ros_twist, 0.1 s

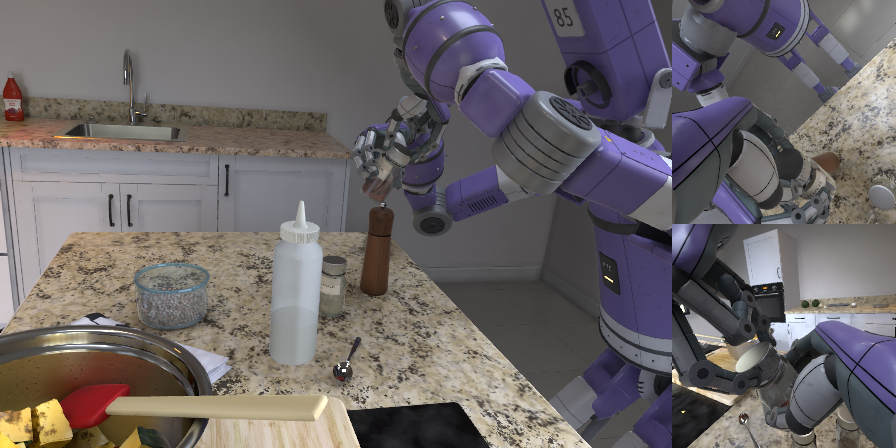R 480 -34 1159, 3 74 -67, 91 26 32, 39, tips 14 19 124, 23 73 125, 7 74 125, -10 43 56. L 458 -22 1210, 38 -28 -88, 92 17 35, 32, tips 16 -22 124, 25 -71 125, 6 -69 125, -10 -43 56. Camera 697 848 1353, -15 -94 -30, -99 13 8

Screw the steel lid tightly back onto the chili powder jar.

right_twist: {linear: {x: 0.000, y: 0.000, z: 0.000}, angular: {x: 0.00, y: 0.00, z: 0.00}}
right_gripper: {position: 0.024}
right_thumb: {thumb_x: 0.000, thumb_y: 0.000, thumb_z: 0.000}
right_index: {index_x: 0.000, index_y: 0.000, index_z: 0.000}
right_middle: {middle_x: 0.000, middle_y: 0.000, middle_z: 0.000}
right_ring: {ring_x: 0.000, ring_y: 0.000, ring_z: 0.000}
left_twist: {linear: {x: 0.001, y: -0.002, z: -0.004}, angular: {x: 0.22, y: -0.14, z: -0.44}}
left_gripper: {position: 0.017}
left_thumb: {thumb_x: 0.000, thumb_y: 0.000, thumb_z: 0.000}
left_index: {index_x: 0.000, index_y: 0.000, index_z: 0.000}
left_middle: {middle_x: 0.000, middle_y: 0.000, middle_z: 0.000}
left_ring: {ring_x: 0.000, ring_y: 0.000, ring_z: 0.000}
